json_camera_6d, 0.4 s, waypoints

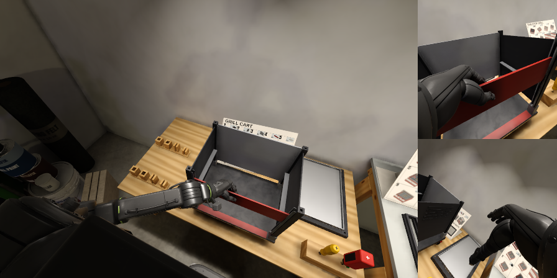R 526 246 391, -16 19 97, 7 -98 21, 81, tips 13 -10 103, 18 89 104, 3 90 105, -11 90 102, -24 88 86. L 96 217 650, 56 68 48, -48 74 -48, 0, tips 13 -33 104, 18 -44 106, 6 -43 104, -10 -41 103, -23 -39 91. Base. Head 24 49. Camera 961, 0 -66 -75
{"right": {"position": [0.526, 0.246, 0.391], "rotation": [-0.985, -0.098, -0.145, 0.067, -0.976, 0.205], "gripper": 0.081, "thumb": [0.013, -0.010, 0.103], "index": [0.018, 0.089, 0.104], "middle": [0.003, 0.090, 0.105], "ring": [-0.011, 0.090, 0.102], "little": [-0.024, 0.088, 0.086]}, "left": {"position": [0.096, 0.217, 0.650], "rotation": [0.673, -0.035, -0.739, -0.483, 0.736, -0.475], "gripper": 0.000, "thumb": [0.013, -0.033, 0.104], "index": [0.018, -0.044, 0.106], "middle": [0.006, -0.043, 0.104], "ring": [-0.010, -0.041, 0.103], "little": [-0.023, -0.039, 0.091]}, "base": [0.000, 0.000, 0.000], "head": [0.415, 0.851]}

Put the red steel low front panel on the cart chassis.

{"right": {"position": [0.526, 0.246, 0.391], "rotation": [-0.985, -0.098, -0.145, 0.067, -0.977, 0.204], "gripper": 0.081, "thumb": [0.013, -0.010, 0.103], "index": [0.018, 0.089, 0.104], "middle": [0.003, 0.090, 0.105], "ring": [-0.011, 0.090, 0.102], "little": [-0.024, 0.088, 0.086]}, "left": {"position": [0.096, 0.276, 0.715], "rotation": [0.678, -0.037, -0.734, -0.477, 0.738, -0.478], "gripper": 0.000, "thumb": [0.015, -0.074, 0.075], "index": [0.014, -0.013, 0.085], "middle": [0.004, -0.033, 0.098], "ring": [-0.010, -0.039, 0.101], "little": [-0.022, -0.037, 0.091]}, "base": [0.000, 0.000, 0.000], "head": [0.414, 0.851]}
